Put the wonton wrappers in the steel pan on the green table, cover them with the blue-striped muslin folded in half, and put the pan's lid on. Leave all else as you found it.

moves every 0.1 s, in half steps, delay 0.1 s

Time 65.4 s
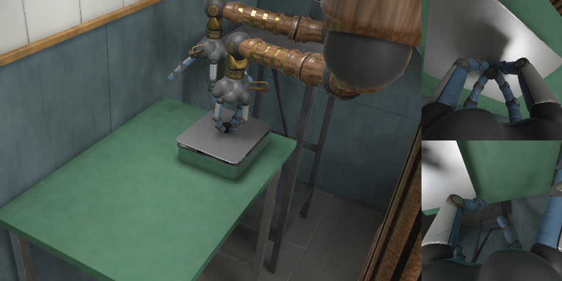C532 R514687651500600500492500600045t500468679i646500658m500532679r354500657e612620615 L530699597496600498575501434026t500522678i523500678m500476678r477500678e590610512

L512502499502500499500
L503506497503500497500
L499508496503500495500
L501506496503500495500
L501502496
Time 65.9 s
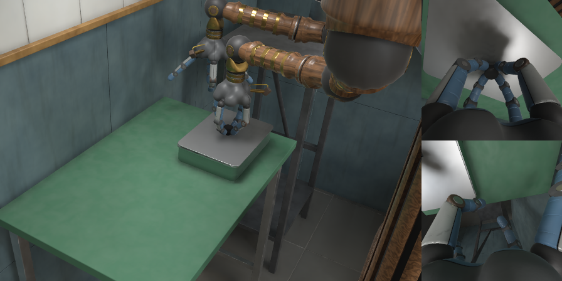C532 R514687651500600500492500600045t500468679i646500658m500532679r354500657e612620615 L531701597499600500575501434026t500522678i523500678m500476678r477500678e590611512

hold
hold
L503500497t500486493i479501489m499521489r521502489
Lt500501500i499500500m500501500r501500500
Li501500500m500499500r499500500
Lt500501499i501500499m500499499r499500499
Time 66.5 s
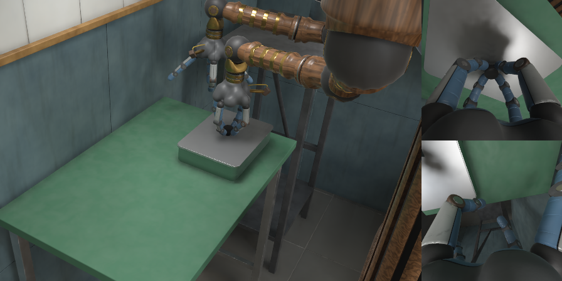C532 R514687651500600500492500600045t500468679i646500658m500532679r354500657e612620614 L531701597499600500575501434030t500524679i524500679m500474679r475499679e590611512

Lt500501499i501500499m500499499r499500499
Lt500502500i502500500m500498500r498500500
Lt500510500i509500500m500491500r492500500
L501498496t500514500i514500500m500484500r485501499
Lt500513500i513500500m500487500r486501500
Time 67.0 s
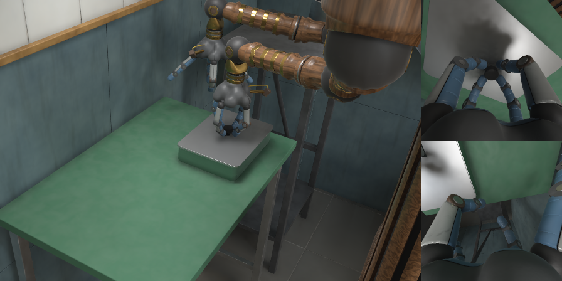C532 R514687651500600500492500600045t500468679i646500658m500532679r354500657e612620615 L531702597499600500575501434048t500533678i532500678m500465678r467500678e590611512

Li508500501m500494501r492500501
hold
hold
L499488498
L499472498
